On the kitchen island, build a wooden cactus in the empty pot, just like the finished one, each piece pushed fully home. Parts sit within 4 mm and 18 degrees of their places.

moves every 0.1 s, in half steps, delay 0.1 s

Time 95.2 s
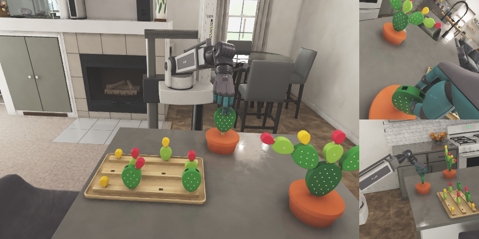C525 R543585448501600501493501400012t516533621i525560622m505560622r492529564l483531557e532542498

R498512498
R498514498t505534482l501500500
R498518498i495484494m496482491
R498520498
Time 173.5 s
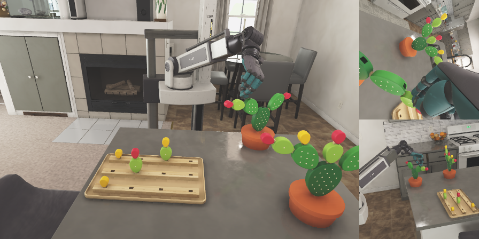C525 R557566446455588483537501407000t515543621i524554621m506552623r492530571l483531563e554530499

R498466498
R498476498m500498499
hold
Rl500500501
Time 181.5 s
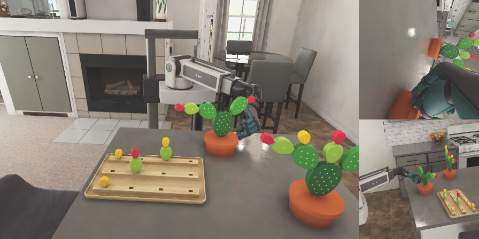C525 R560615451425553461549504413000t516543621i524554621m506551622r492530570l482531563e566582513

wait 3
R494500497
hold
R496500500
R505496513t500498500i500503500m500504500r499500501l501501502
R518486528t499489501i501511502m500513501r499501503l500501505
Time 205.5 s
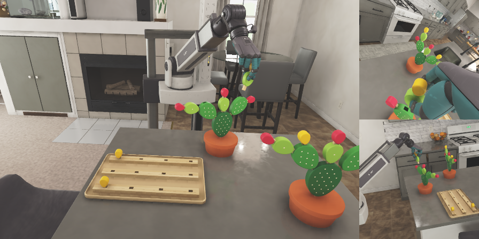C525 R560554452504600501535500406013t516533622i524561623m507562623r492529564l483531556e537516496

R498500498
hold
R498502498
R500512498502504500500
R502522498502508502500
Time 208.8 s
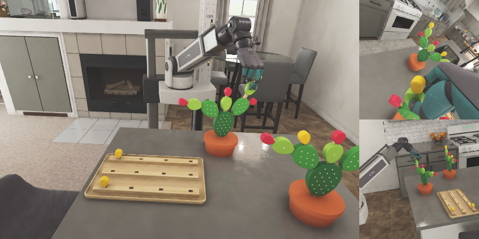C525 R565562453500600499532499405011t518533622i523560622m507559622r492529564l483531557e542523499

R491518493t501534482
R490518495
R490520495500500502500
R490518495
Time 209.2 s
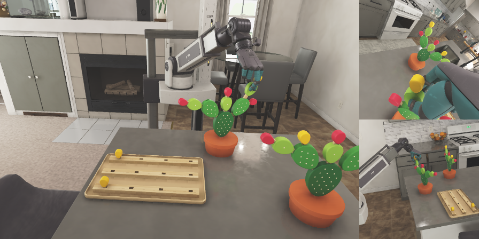C525 R564563453499600499532499405012t519533622i523560622m508560622r492529564l483531557e542524499

R490518495
R490518495500502502500
R490518495
R492516495500500502500
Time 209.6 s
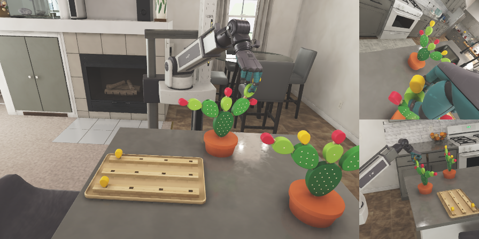C525 R564564453498600498532499405012t518533622i524560622m508560622r492529564l483531557e542525499

R492514495500500502500t502534482m497484493
hold
hold
R496508498
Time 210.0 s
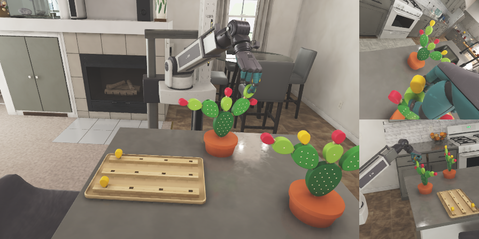C525 R563565453498600498532499405012t518533622i523560622m507560622r492529564l483531557e542526499

R496504498
R496504498
R496504498500500498500
hold
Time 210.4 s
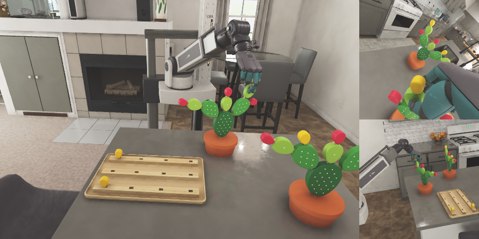C525 R563565453498600498532499405012t518533622i523560622m507560622r492529564l483531557e541525499

hold
R498506498t502527488i498486496m499487494
Rt500510497i499495499m500496498
Rt500499500i500501500m500501500r500500499
R496502496r500499500
R498498498i500501500m500501500r499500500
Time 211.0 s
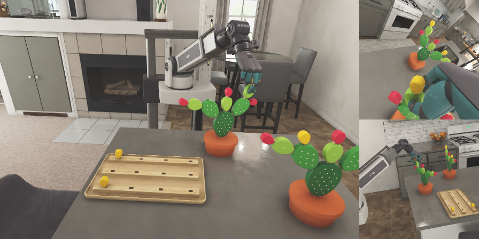C525 R563565453498600498532499405016t518531622i523561623m507562623r493529564l483531557e541526499

R498490498t500500499i500501500m500501500r500501500
R498476498t500498499i500503500m500503499
R498462498t499494499i500507500m500506500r500500503l500499504
R500440500t498492500i500509500m499509500r499500503l499500505
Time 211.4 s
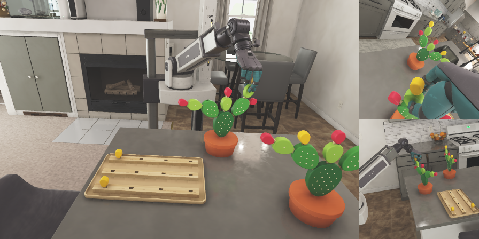C525 R563561453498600498532499405019t518529622i523564623m507564622r493529565l483531557e542521499

R500422500t498495501m499506501r499499506l499500505
R500422500t498498500r500500506l500501508
R500434500t499500500m500501500r500500505l500501506
R498462498r500501503
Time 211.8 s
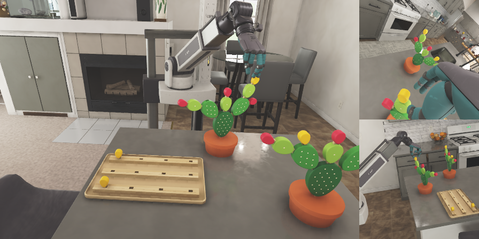C525 R564544453498600498532498405033t515523622i524572623m506571623r492529574l482531566e543507498

Rr499501502l500501502
R498500498r499501502l500501502
Rr500501502l500501502
Rr500501502
Rt500497501i500505500m500497499l500500501
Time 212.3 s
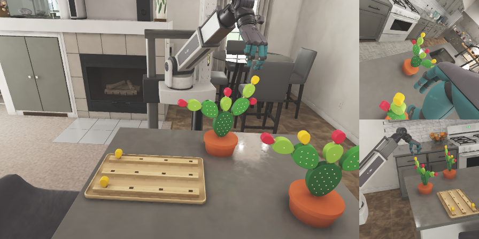C525 R564542453498600498532499405034t515523622i524572623m506571623r491531577l482533568e543506498

Rt499487502i497515500m499485492l500500502
Rt500476502i496525498m499472479
Rt500472499i495525496m500471470
Rt500480498i494516496m501485478
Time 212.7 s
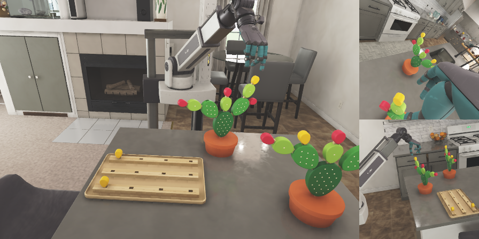C525 R564542453498600498532499405054t515501624i520596621m505544602r491531578l482533570e543506498

Rm501493489
Rt500496499i498502499m500497493
hold
R494500497t500501500i500499501
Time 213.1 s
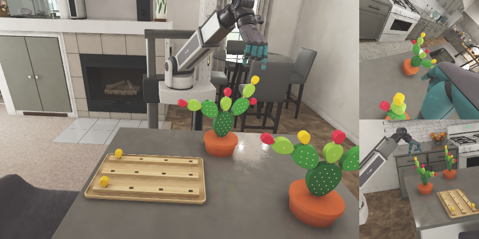C525 R564542453498600498532499405065t515490622i516603619m506537588r491531578l482533570e543506498

R477502492502502502500t500505500i500495502
R455504484502506502500t500509500i500492502
R432514478500508504500t500510500i500491503
R416522474499508506500t500510500i500491502
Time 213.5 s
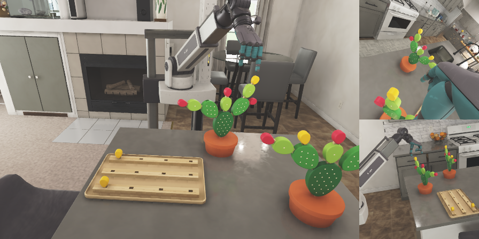C525 R555544451496600498529500404052t515499622i516595621m506536587r491531578l482533570e537507496

R404528471499508506500t500511500i500493502
R400532469499508506500t500511500i499492501
R400536469499510506500t500509500i499491501
R402534469499510506500t500506500i500490501
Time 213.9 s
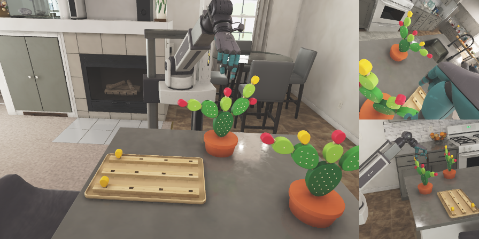C525 R532552443492600499522500402032t515512622i515583623m506536587r491531578l482533570e522513492

R402534471499508508500t500505500i500489500
R402534469499508508500t500504500i500491500
R400532469499510508500t500505500i500494500
R402534469499510508500t500506500
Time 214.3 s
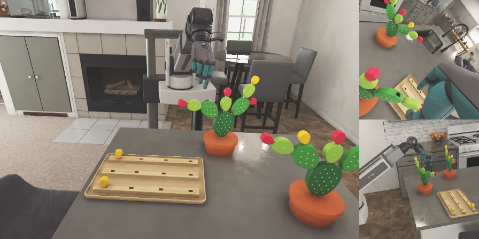C525 R513558438487599499516501401022t515518622i515573623m506536587r491531578l482533570e508519487

R402534469499510506500t500500499i500494499
R404538471499510506500t501512497i502484497m501499497r500499497l501499498
R404542471497510508500t500498500i500501500m501500500r500501500l501500501
R408546471499508508500t500500501
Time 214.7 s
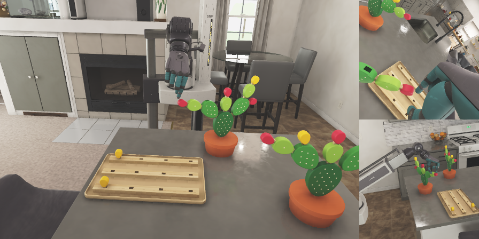C525 R491566432483599500509501400010t516525621i516563622m507536586r491531577l482532569e494526482

R410550472499508506500t500503500i499503500m500500501r500500501
R412556472499508506500t500502500i499503500
R416562472499508506500
R418564472499508506500r500500499
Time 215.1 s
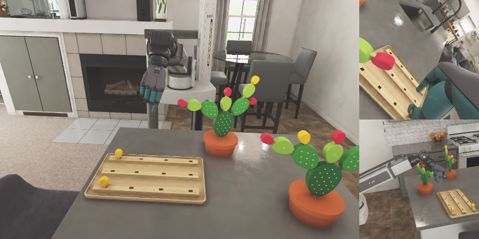C525 R472578426479598501503502400014t515525622i515570623m507536587r491531579l482532570e481536477

R420566475497508506500
R422568477497508506500
R428566477499508506500
R436562478499506506500
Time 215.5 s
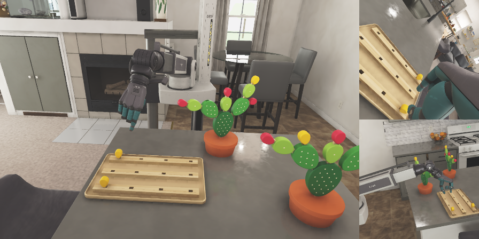C525 R455593421476597502497501400015t515524622i515571623m507536587r491531578l482532570e469548472

R455556486500504504500
R474544494
R490524497
R498508500
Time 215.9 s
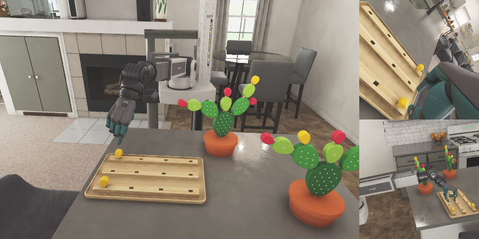C525 R448602419474597502495501400015t515524622i515571623m507536587r491531578l482532570e464556470

hold
hold
R498514498t500502500i500499500
R494530497498498500500t500505500i500496500
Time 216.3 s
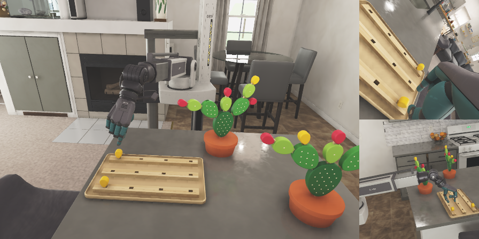C525 R447604419474597502495500400013t515525622i515571623m507536587r491531578l482532570e464557470

R490542497
R490548499498498500500t500504500i501495500
R492542499t500504500i501495499
R492532499i501495499
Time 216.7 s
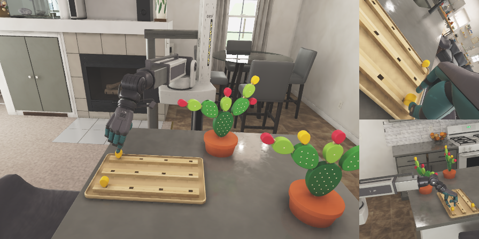C525 R446613419474597500497499400005t515530622i516565623m507536587r491531578l482532570e462565471

R494516497t500504500i500498500
R498506498t499504500i499502500
Rt499500500i499505501
Rt500503498i500498499m500500499r500499498l500500499
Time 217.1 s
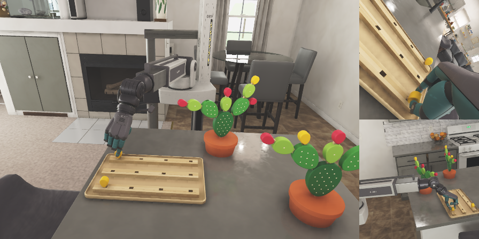C525 R445615419474597500497499400003t515533622i515566623m507536587r491531578l482532570e462567471

Rt502512496i502489498m500498496r500499496l501499496
Rt502514495i502486497m500498496r500499496
Rt501513496m500498496r500499496l502499496
Rm500498496r500499496l502500496
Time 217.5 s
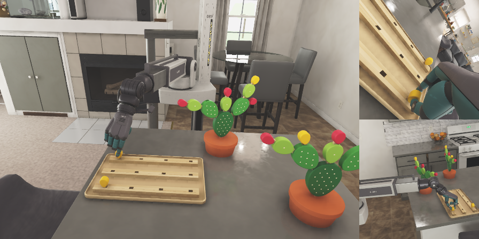C525 R445615419474597500497499400000t515536621i516564622m507534582r492530575l483531566e462567471

Rm500498496r500499496l501500496
Rm500499496r500499496l501499496
Rm500499496r500499496l500499496
Rm500499496r500499496
Rm500499496r500499496l500500498
Rm500500496r500500496l500501498
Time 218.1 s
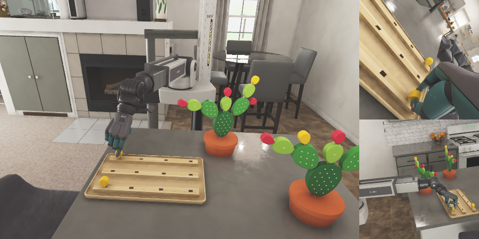C525 R445615419474597500497499400000t515536621i516564622m507532575r492528568l483530559e462567471

R500496500
R500480500
R502458500m500500497r500500497
R508436501
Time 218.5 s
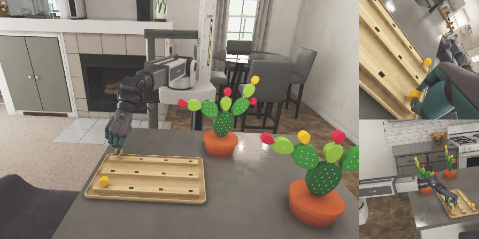C525 R445610419474597500497499400000t515536621i515564622m507532572r492529565l483531557e462563471

R514422501500498498500
R526412504500496496500
R533406507500494496500
R539402510501494494500
